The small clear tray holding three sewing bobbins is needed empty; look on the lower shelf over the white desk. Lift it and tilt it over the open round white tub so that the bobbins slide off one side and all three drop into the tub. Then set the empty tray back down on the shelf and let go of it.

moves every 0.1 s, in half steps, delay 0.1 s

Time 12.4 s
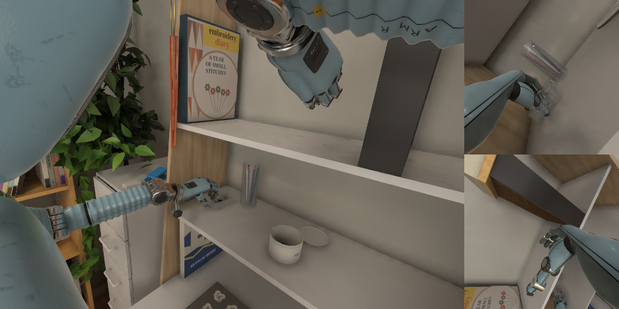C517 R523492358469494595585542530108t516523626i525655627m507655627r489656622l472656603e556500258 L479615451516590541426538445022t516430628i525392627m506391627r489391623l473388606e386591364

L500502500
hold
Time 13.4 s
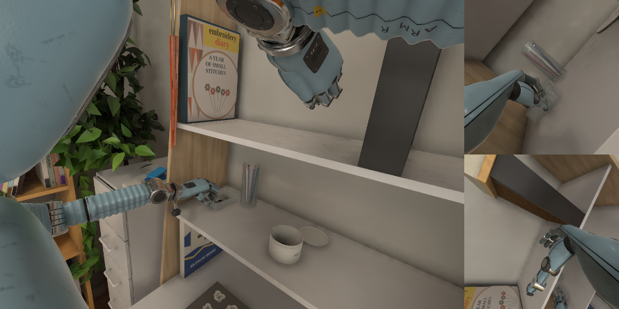C517 R523492358469494595585542530108t516523626i525655627m507655627r489656622l472656603e556500258 L479616450520591536426538445001t518419626i525401625m506401624r489391623l473388606e384588366

hold
Lt503480491
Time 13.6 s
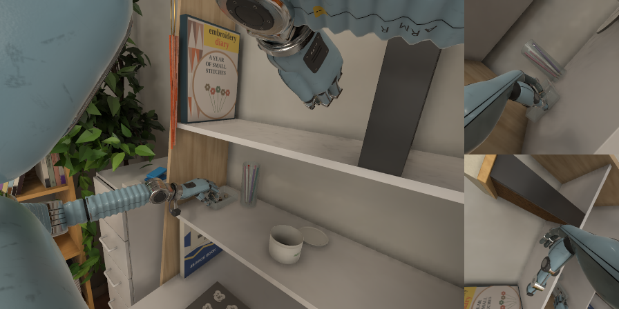C517 R523492358469494595585542530108t516523626i525655627m507655627r489656622l472656603e556500258 L479616450520591536426538445000t518418625i524402625m505403623r489391623l473388606e384588366

hold
hold
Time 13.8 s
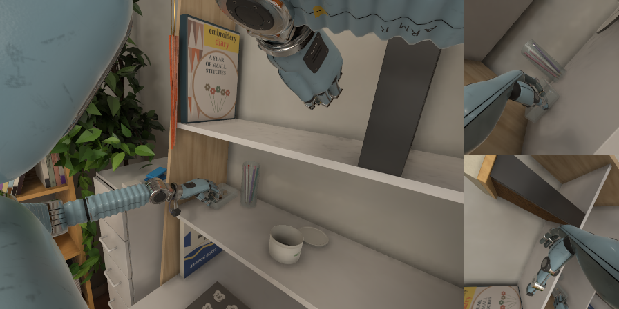C517 R523492358469494595585542530108t516523626i525655627m507655627r489656622l472656603e556500258 L479616450520591536426538445000t519417625i525402625m505403623r489391623l473388606e384588366

L498490500498500502500
L498482498495500505500
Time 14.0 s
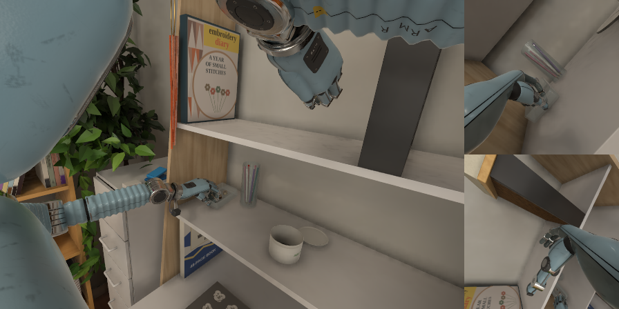C517 R523492358469494595585542530108t516523626i525655627m507655627r489656622l472656603e556500258 L479616450520591536426538445000t519417625i525402625m505403623r489391623l473388606e384588366

L499476496492498509500
L497470493490498510500
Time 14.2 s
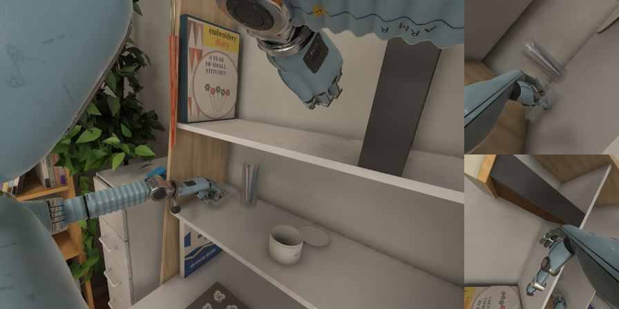C517 R523492358469494595585542530108t516523626i525655627m507655627r489656622l472656603e556500258 L479614450518592534425535444000t519417625i525401625m505403623r489391623l473388606e384586367

L494466491489498512500
L490470488489498512500
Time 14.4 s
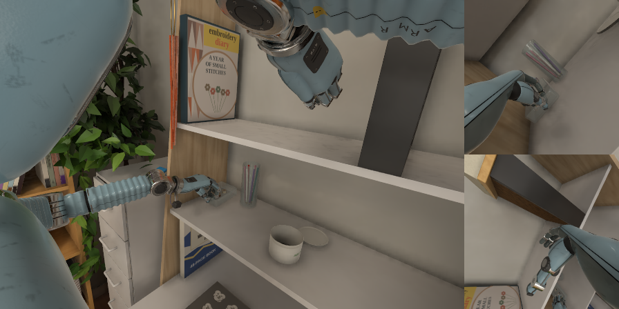C517 R523492358469494595585542530108t516523626i525655627m507655627r489656622l472656603e556500258 L478612450515594531425531442000t519417625i525401625m505403623r489391623l473388606e384583369

L492476490492500509500
L493484493495500505500
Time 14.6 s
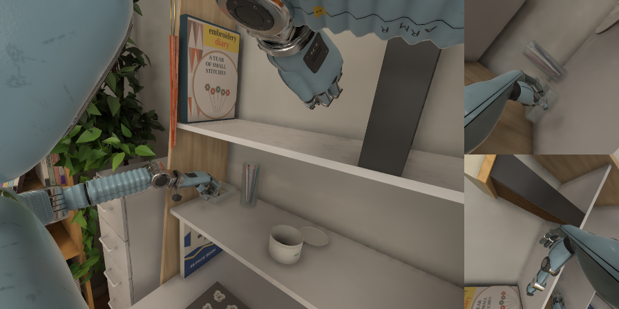C517 R523492358469494595585542530108t516523626i525655627m507655627r489656622l472656603e556500258 L477608448509596526424524440000t519417625i525401625m505403623r489391623l473388606e383579370

hold
L500496498
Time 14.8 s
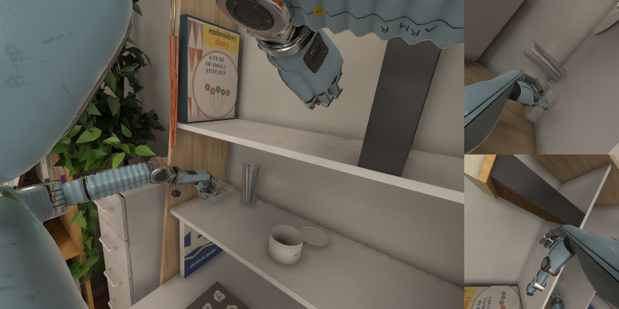C517 R523492358469494595585542530108t516523626i525655627m507655627r489656622l472656603e556500258 L476606447507597524423520439000t519417625i525401625m505403623r489391623l473388606e383577371

hold
hold
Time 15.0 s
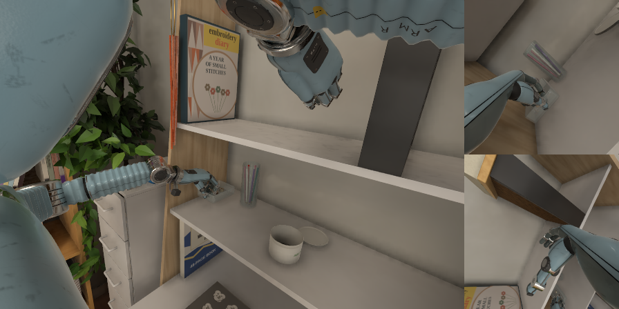C517 R523492358469494595585542530108t516523626i525655627m507655627r489656622l472656603e556500258 L476606447506597524423520439000t519417625i525401625m505403623r489391623l473388606e383577371

L498492481
L496484460
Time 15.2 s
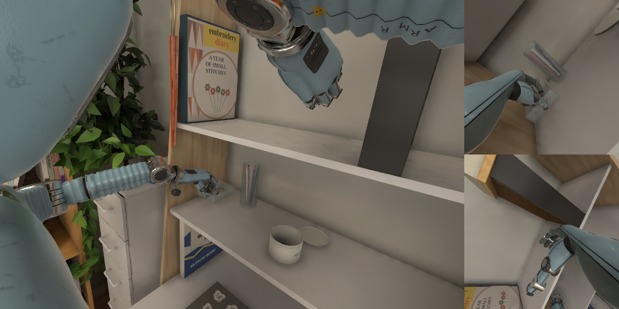C517 R523492358469494595585542530108t516523626i525655627m507655627r489656622l472656603e556500258 L476606447507597524423520439000t519417625i525401625m505403623r489391623l473388606e383577371

L498476438500498500500
L505470423
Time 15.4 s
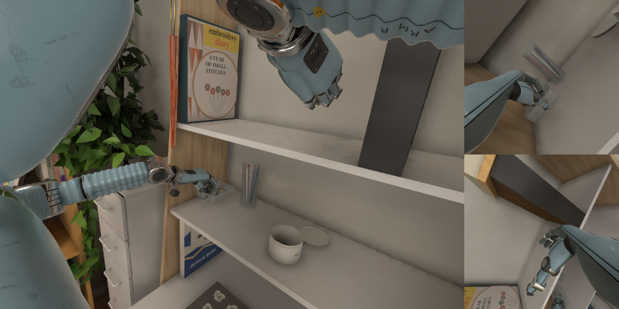C517 R523492358469494595585542530108t516523626i525655627m507655627r489656622l472656603e556500258 L476605443507597524423520439000t519417625i525401625m505403623r489391623l473388606e380576369

L517466416498498500500
L529464414494498497500
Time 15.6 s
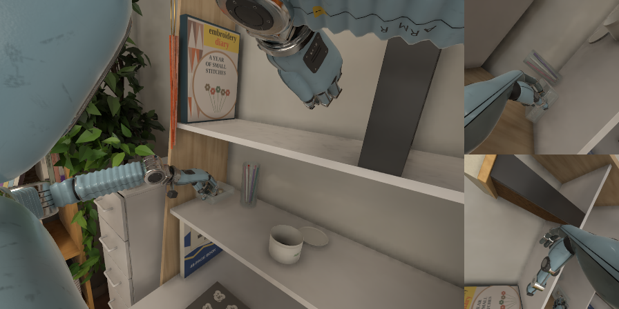C517 R523492358469494595585542530108t516523626i525655627m507655627r489656622l472656603e556500258 L476602437507597524424520439000t519417625i525401625m505403623r489391623l473388606e377576368

L541466416493498496500
L548466420493498496500
